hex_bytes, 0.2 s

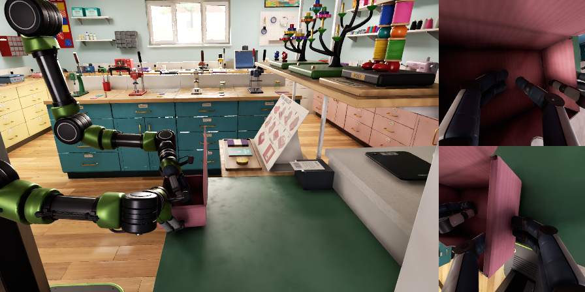R -131 482 658, 28 82 51, 27 44 -86, 9, tips 0 -19 144, 12 7 146, -12 7 146. L -123 484 779, 41 79 -46, -14 -45 -88, 13, tips 0 15 146, 12 -14 147, -12 -16 145. Base. Camera 514, -1 35 94, 100 1 0

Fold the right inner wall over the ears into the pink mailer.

800800800800800800FFF800800800800800800800800800800800800800800800C0A80080080080080080080082D80D800800800
